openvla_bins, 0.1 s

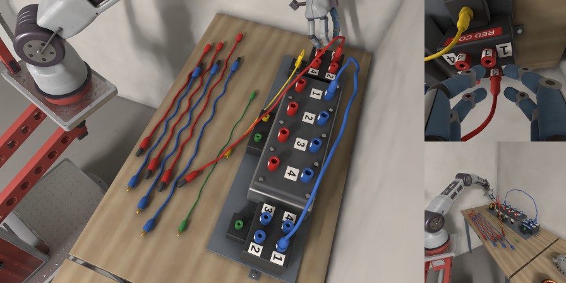R 351 -312 1034, 39 71 59, 55 -69 47, 24, tips 18 -20 147, 18 20 146, -18 20 147, -18 -20 147. Base. Camera 852, 1 -53 -85

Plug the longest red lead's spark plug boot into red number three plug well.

112 122 128 127 115 128 48 128 128 128 128 128 128 128 128 128 128 128 128 128 128 128
